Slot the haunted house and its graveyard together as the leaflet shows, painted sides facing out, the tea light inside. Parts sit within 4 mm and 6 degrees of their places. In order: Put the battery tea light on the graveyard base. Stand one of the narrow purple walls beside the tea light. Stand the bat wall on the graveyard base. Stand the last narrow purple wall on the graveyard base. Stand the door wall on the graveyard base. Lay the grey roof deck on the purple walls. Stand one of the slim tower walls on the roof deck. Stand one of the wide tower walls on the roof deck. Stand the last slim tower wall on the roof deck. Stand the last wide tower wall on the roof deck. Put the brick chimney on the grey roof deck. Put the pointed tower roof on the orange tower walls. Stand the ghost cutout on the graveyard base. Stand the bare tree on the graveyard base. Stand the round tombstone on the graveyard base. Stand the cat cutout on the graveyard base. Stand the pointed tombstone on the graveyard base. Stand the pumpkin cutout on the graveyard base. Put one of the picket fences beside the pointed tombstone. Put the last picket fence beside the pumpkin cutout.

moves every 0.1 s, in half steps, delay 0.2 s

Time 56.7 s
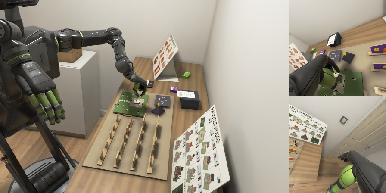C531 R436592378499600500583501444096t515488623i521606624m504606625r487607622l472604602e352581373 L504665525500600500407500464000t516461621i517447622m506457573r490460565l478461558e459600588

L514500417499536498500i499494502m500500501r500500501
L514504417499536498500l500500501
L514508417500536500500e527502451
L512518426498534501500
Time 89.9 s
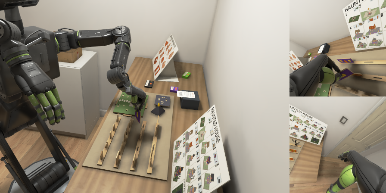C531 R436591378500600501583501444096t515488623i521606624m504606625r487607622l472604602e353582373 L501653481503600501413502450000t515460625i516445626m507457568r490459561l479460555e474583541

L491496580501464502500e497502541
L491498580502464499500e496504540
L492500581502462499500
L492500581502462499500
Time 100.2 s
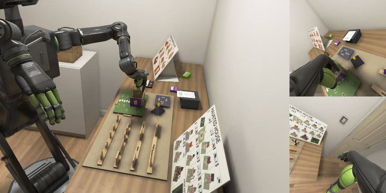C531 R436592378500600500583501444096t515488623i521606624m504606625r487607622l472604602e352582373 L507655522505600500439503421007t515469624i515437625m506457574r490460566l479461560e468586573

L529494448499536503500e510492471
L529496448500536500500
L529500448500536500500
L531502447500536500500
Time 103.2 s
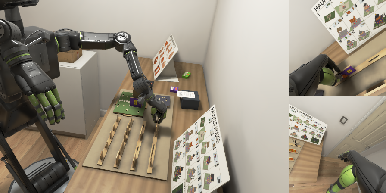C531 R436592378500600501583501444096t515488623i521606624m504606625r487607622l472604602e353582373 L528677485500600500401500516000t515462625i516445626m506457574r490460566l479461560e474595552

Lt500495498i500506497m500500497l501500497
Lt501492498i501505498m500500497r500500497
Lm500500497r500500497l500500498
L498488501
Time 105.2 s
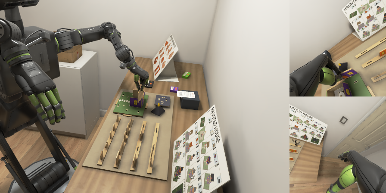C531 R436591378500600501583501444096t515488623i521606624m504606625r487607622l472604602e353582373 L502653531504600500401504510000t514463625i517449625m506456568r490459561l478460555e440598606

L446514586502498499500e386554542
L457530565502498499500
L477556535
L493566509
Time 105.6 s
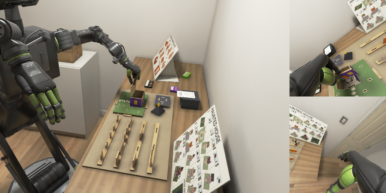C531 R436591379500600500583501444096t515488623i521606624m504606625r487607622l472604602e353582373 L491656550505600500401505509000t514463625i517449625m506456568r490459561l478460555e417608616

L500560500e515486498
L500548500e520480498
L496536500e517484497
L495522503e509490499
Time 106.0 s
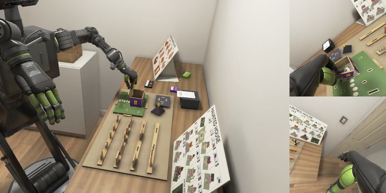C531 R436592378500600500583501444096t515488623i521606624m504606625r487607622l472604602e353582373 L489669552505600500401505509000t515463625i517449625m506456568r490459561l478460555e418606616

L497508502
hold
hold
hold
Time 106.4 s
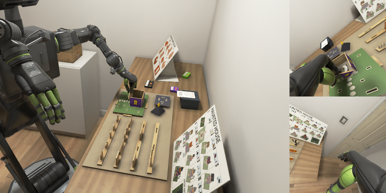C531 R436591378500600500583501444096t515488623i521606624m504606625r487607622l472604602e353582373 L489673552505600500400505508000t514463625i517449625m506456568r490459561l478460555e419605616

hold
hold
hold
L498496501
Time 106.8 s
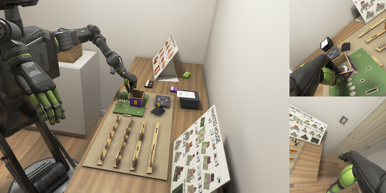C531 R436592378500600500583501444096t515488623i521606624m504606625r487607622l472604602e353582373 L489673552505600500400505508000t514463625i517449625m506456568r490459561l478460555e419605616

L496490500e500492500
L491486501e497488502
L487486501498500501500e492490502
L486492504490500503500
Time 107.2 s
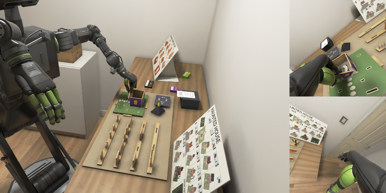C531 R436591378499600500583501444096t515488623i521606624m504606625r487607622l472604602e353582373 L489672553505600500400505508000t514463625i517449625m506456568r490459561l478460555e419603616

L489498504481500507500
L489504504471500510500
L488506507467500510500
L486506508465498512500
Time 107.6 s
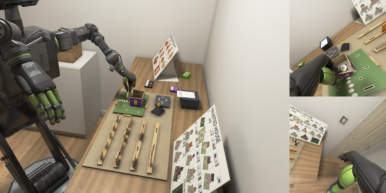C531 R436592378500600500583501444096t515488623i521606624m504606625r487607622l472604602e353582373 L486672553501600490400502508000t514463625i517449625m506456568r490459561l478460555e413603617

L487504505463498513500
L487504505465500512500
L487506505467500510500e492480502
L487506505469500511500e498484501
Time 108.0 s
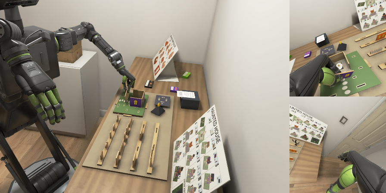C531 R436591378500600500583501444096t515488623i521606624m504606625r487607622l472604602e353582373 L484673553492593464400495508000t514463625i517449625m506456568r490459561l478460555e408599619

L490506506471498510500e494498501
L493504504479498508500e489512502
L494502501484500505500e491516501
hold
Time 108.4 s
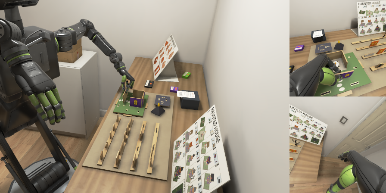C531 R436592378500600500583501444096t515488623i521606624m504606625r487607622l472604602e353582373 L481675554485582445401489509000t514463625i517449625m506456568r490459561l478460555e407599619

hold
hold
hold
hold
L495498499
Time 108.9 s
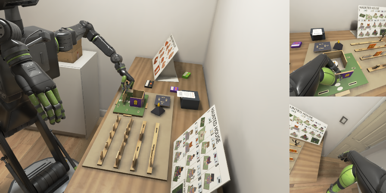C531 R436592378500600500583501444096t515488623i521606624m504606625r487607622l472604602e353582373 L481675554484579441401488510000t514463625i517449625m506456568r490459561l478460555e406599619

hold
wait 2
L497502499499496498500
L496506498501494497500
L496506498501496497500
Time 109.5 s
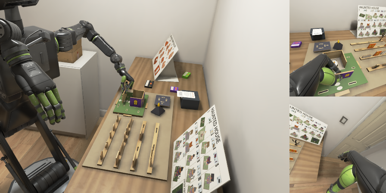C531 R436592378500600500583501444096t515488623i521606624m504606625r487607622l472604602e353582373 L481675553485579441401488509000t514463625i517449625m506456568r490459561l478460555e406599619

L497502499503498498500
L497500499510500497500e518476499
L495496496517502497500
L495496491526502496500
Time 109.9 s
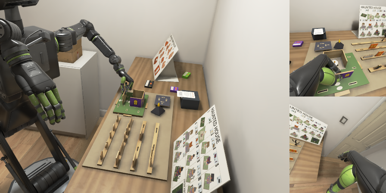C531 R436591378500600500583501444096t515488623i521606624m504606625r487607622l472604602e353582373 L480677554487581442401489507000t514463625i517449625m506456568r490459561l478460555e408596619

L497496490530500496500
L499494494534498494500
L497496495536500495500
L499496494538500494500
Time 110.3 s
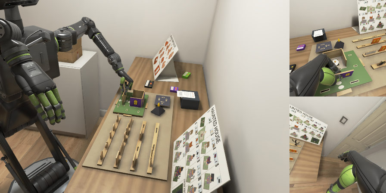C531 R436592378500600500583501444096t515488623i521606624m504606625r487607622l472604602e353582373 L480677553489590459401491505000t514463625i517449625m506456568r490459561l478460555e409597619

L499496494538500494500
L499496494534500494500
L499496494529500494500
L497498495523500496500
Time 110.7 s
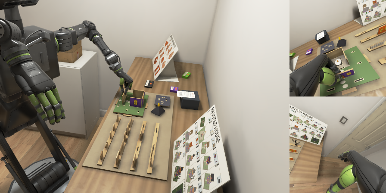C531 R436592378500600500583501444096t515488623i521606624m504606625r487607622l472604602e353582373 L480676553494599485400494503000t514463625i517449625m506456568r490459561l478460555e415599617

L496498498515502498500
L497494499
L497490499503500501500
L502490499
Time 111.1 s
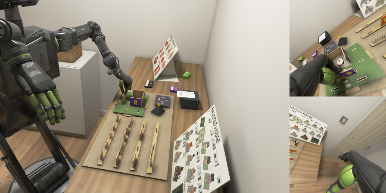C531 R436592378500600500583501444096t515488623i521606624m504606625r487607622l472604602e353582373 L480676552497600500400497503000t514463625i517449625m506456568r490459561l478460555e420599616

L509490499
L521492499
L528496500
L528498500
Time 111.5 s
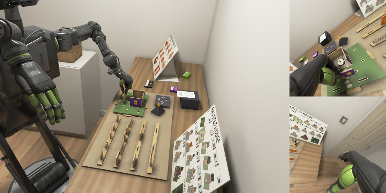C531 R436592378500600500583501444096t515488623i521606624m504606625r487607622l472604602e353582373 L482674553496600500400496503000t514463625i517449625m506456568r490459561l478460555e422599615

L523496500
L513496499
hold
L497498499499500498500
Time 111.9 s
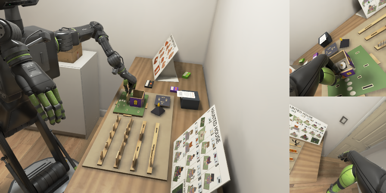C531 R436592378499600500583501444096t515488623i521606624m504606625r487607622l472604602e353582373 L488674552496600500400496503000t514463625i517449625m506456568r490459561l478460555e425598614

hold
hold
L501496502493498500500e489510502
L507496503484498500500
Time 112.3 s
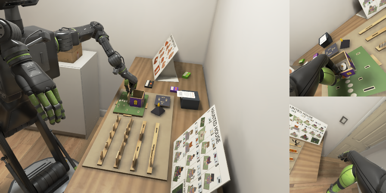C531 R436592378500600500583501444096t515488623i521606624m504606625r487607622l472604602e353582373 L488674552497600500400497503000t514463625i517449625m506456568r490459561l478460555e425598614

L509498504478498502500
L510498506478496502500
L507498503484496500500
L503498501
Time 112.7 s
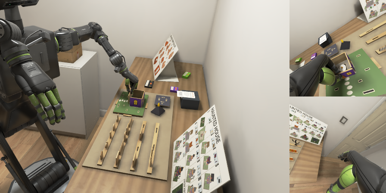C531 R436592378500600500583501444096t515488623i521606624m504606625r487607622l472604602e353582373 L490674552496599488400496502000t514463625i517449625m506456568r490459561l478460555e421600616

hold
hold
hold
L496500500
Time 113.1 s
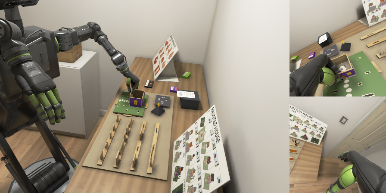C531 R436592378500600500583501444096t515488623i521606624m504606625r487607622l472604602e353582373 L491674552496598483400496501000t514463625i517449625m506456568r490459561l478460555e420600616

L496502500
L496504500498502501500
L497502499
L497502499
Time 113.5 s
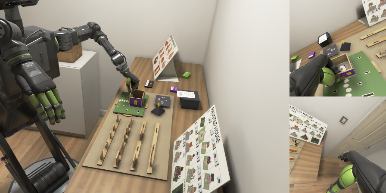C531 R436592378500600500583501444096t515488623i521606624m504606625r487607622l472604602e353582373 L491675552495598482400496501000t514463625i517449626m506456568r490459561l478460555e420600616

L497502499
L497504499
L497504499
hold
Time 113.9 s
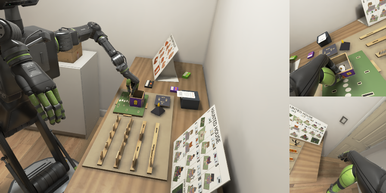C531 R436592378500600500583501444096t515488623i521606624m504606625r487607622l472604602e353582373 L491676552495598482400495502000t514463625i517449626m506456568r490459561l478460555e421600616

hold
L496504500
L497508499
L498510501
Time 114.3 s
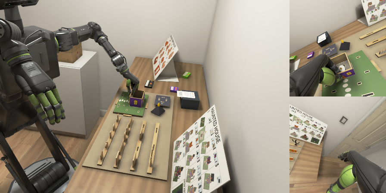C531 R436592378500600500583501444096t515488623i521606624m504606625r487607622l472604602e353582373 L491677552495598482400496502000t514463625i517448626m506456568r490459561l478460555e421600615

L498508501
hold
hold
hold
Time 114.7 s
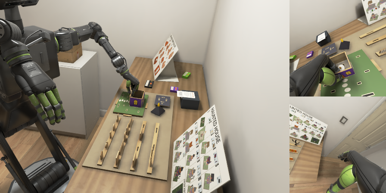C531 R436592378499600500583501444096t515488623i521606624m504606625r487607622l472604602e353582373 L491679552495598482400495502000t514463625i517448626m506456568r490459561l478460555e422600615

hold
hold
hold
hold
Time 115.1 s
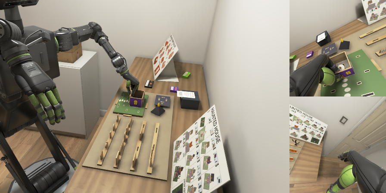C531 R436592378500600500583501444096t515488623i521606624m504606625r487607622l472604602e353582373 L491679552495598482400495502000t515461625i517449626m506456568r490459561l478460555e422600615

hold
L497492499
L497488499
L497488499
hold
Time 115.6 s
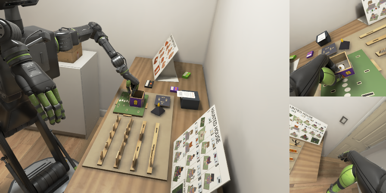C531 R436592378499600500583501444096t515488623i521606624m504606625r487607622l472604602e353582373 L491678552495598482400495501000t514462625i516448626m506456568r490459561l478460555e422600615

hold
hold
L497498499499500494500
L497500499498500489500
hold
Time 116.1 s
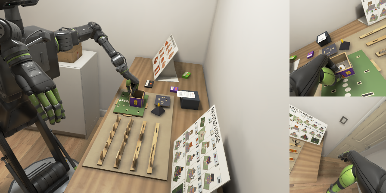C531 R436592378500600500583501444096t515488623i521606624m504606625r487607622l472604602e353582373 L491677552496598482400496502000t514462625i516448626m506456568r490459561l478460555e421600616

L496500500
L497502499t503492498
L498504501
L498504501
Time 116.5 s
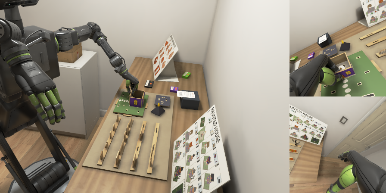C531 R436592378500600500583501444096t515488623i521606624m504606625r487607622l472604602e353582373 L491678552500598481400500501000t515462625i516448626m506456568r490459561l478460555e420600616

L497504499
L497502499
hold
hold
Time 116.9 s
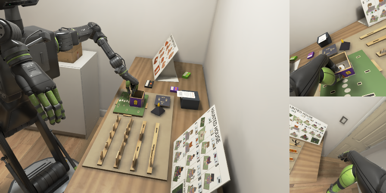C531 R436592378500600500583501444096t515488623i521606624m504606625r487607622l472604602e353582373 L491679552500598481400500502000t515462625i516448626m506456568r490459561l478460555e421600616

L497498499
L497500499
L497502499
hold
L497500499
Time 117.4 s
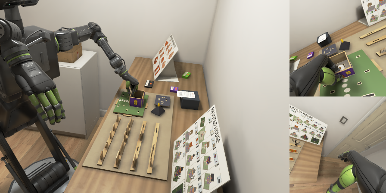C531 R436592378500600500583501444096t515488623i521606624m504606625r487607622l472604602e353582373 L491680552500598481400500501000t515462625i516448626m506456568r490459561l478460555e421600615

hold
hold
hold
Lt501496499i500502500
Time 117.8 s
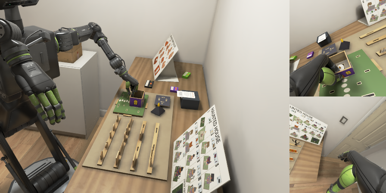C531 R436592378500600500583501444096t515488623i521606624m504606625r487607622l472604602e353582373 L491680552500598481400500502000t515462625i516448626m506456568r490459561l478460555e421601615

Lt501500500i500499500
Lt500502500i500498500
Lt500505500i499497500
Lt500510500i499489500m500500502r500500501l500500501
Lt500508499i499491499m500501503r500500502l500500502
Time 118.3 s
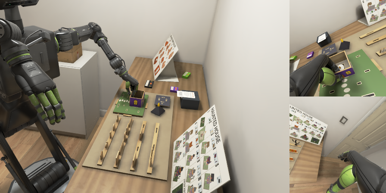C531 R436592378500600500583501444096t515488623i521606624m504606625r487607622l472604602e353582373 L491680552500598481400500502000t515464625i516445626m506456568r490459561l478460555e421601615

Lt500503499m500500505
Li499498500m500501503r500500502l500500502
Lt500498500m500500502r500500502
Li500501500m500500502
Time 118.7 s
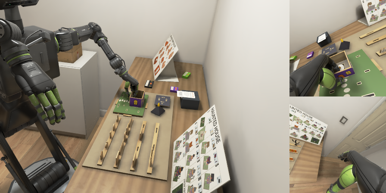C531 R436592378500600500583501444096t515488623i521606624m504606625r487607622l472604602e353582373 L491680552500598481400500502008t515470624i515436626m506457573r490459564l478460558e421601615

Lr500500502l501500501
Lm500499501r500501502l501501502
Ll500501501
Ll500501501
hold
L497492499t500512500i499488500
L497484499t500524500i499476500
L498474501t500534500i499466500
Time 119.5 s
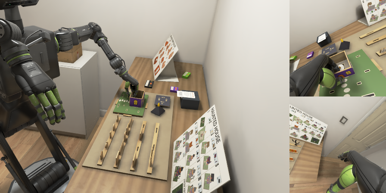C531 R436592378500600500583501444096t515488623i521606624m504606625r487607622l472604602e353582373 L491680552500598481400500502007t515469625i515437625m506456574r490460566l478461560e421600615

L498466501t501530499i500471499
L500460500t500522498i501480498
L504454500i501490498
L520458502502502499500
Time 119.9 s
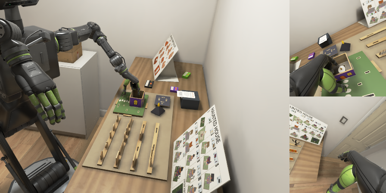C531 R436592378500600500583501444096t515488623i521606624m504606625r487607622l472604602e353582373 L491673552500598481400500501064t515507624i515399625m506456574r490460566l478461560e418599616

L540470504503504498500
L555484507506504499500i500499500
L562490507506504499500
L562492507505504497500
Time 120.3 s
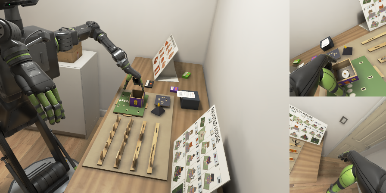C531 R436591378500600500583501444096t515488623i521606624m504606625r487607622l472604602e353582373 L497667553500599483400501503071t515512623i515395624m506456574r490460566l478461560e422598615

L561494505505504497500
L560494506507504496500
L561496508507504496500
L561498508505504497500
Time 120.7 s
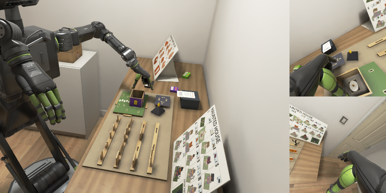C531 R436592378499600500583501444096t515488623i521606624m504606625r487607622l472604602e353582373 L513667555501599488400502507071t515512623i515394624m506456574r490460566l478461560e432597611

L561500508505504497500
L560504506508504498500
L557508506507504496500
L554512505505504497500
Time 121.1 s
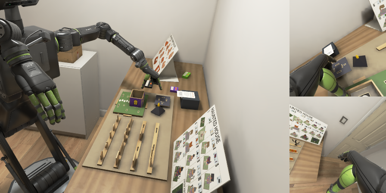C531 R436592378500600500583501444096t515488623i521606624m504606625r487607622l472604602e353582373 L525667557502600492401503510071t515512623i515394624m506456574r490460566l478461560e441597605

L548518506505504497500
L539522507505504497500
L529526506505502497500
L520528502503502498500
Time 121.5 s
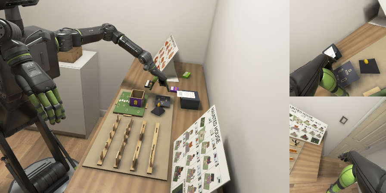C531 R436592378500600500583501444096t515488623i521606624m504606625r487607622l472604602e353582373 L537671558503600496401504513071t515512623i515394624m506456574r490460566l478461560e450597599

L512528500503502498500
L505526501502502496500
L500522500
L498518501502500499500
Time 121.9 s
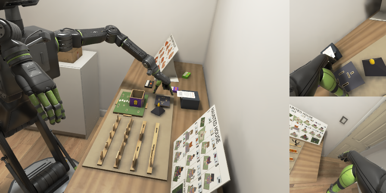C531 R436592378500600500583501444096t515488623i521606624m504606625r487607622l472604602e353582373 L541678559504600498401504515071t515512623i515394624m506456574r490460566l478461560e454599595

L497512499
L497506499
hold
hold
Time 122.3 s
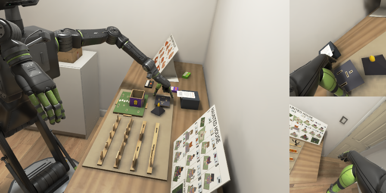C531 R436592378500600500583501444096t515488623i521606624m504606625r487607622l472604602e353582373 L542682559505600499401505516071t515512623i515394624m506456574r490460566l478461560e455600594

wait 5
Lm500500501
Li503500500m499499512
Li506500501m498486535
Li507500501m499463547
Li506499500m501443538
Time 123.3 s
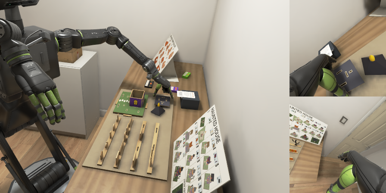C531 R436592378500600500583501444096t515488623i521606624m504606625r487607622l472604602e353582373 L542682559505600499401505516071t515512623i517395624m506457581r490460566l478461560e455600594

Li503500500m502455517
Lm502473502
Lm500488499
Lm500493500
